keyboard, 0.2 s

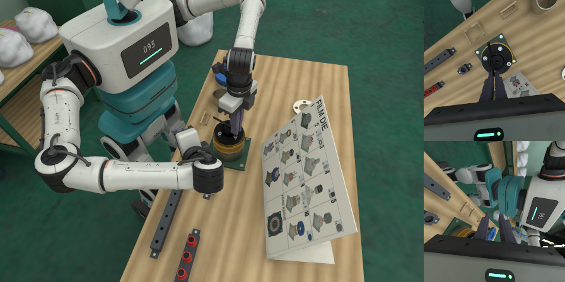R -112 591 474, -36 50 79, -21 -87 45, 26. L 61 654 555, 0 100 0, 61 0 79, 5. Base. Camera 824, -2 79 61, 100 3 0

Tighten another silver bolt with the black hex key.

L> r1 q25 x5
